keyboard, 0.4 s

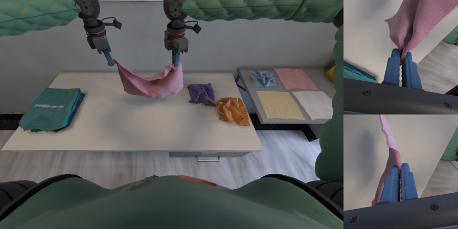R 18 348 514, 0 100 0, 49 0 -87, 5. L -280 346 517, 0 100 0, 41 0 -91, 5. Base. Head 0 56. Camera 1578, 0 83 55, 100 0 0

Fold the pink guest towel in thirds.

R> d1 s1 x2 L> d1 x2
